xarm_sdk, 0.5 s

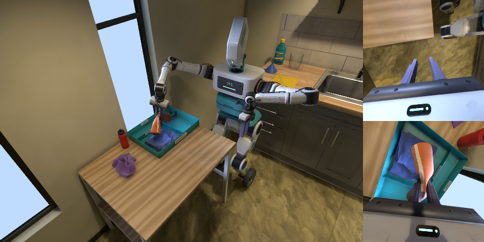R 551 -327 176, 5 -16 -99, 34 -93 17, 19. L 327 228 162, 9 -1 -100, -100 0 -9, 40. Base. Camera 1356 675 1132, -56 -55 -62, -65 75 -7
right.set_servo_cartesian([551.3, -327.1, 175.9, 170.4, 0.2, 19.9])
right.set_gripper_position(125)
left.set_servo_cartesian([327.4, 228.5, 162.0, -174.9, -0.4, -90.1])
left.set_gripper_position(267)
base.move(0.0, 0.0, 0.0)

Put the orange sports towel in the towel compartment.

right.set_servo_cartesian([553.7, -398.9, 173.4, 168.4, -0.2, 6.6])
right.set_gripper_position(101)
left.set_servo_cartesian([327.6, 228.4, 161.8, -174.9, -0.4, -90.0])
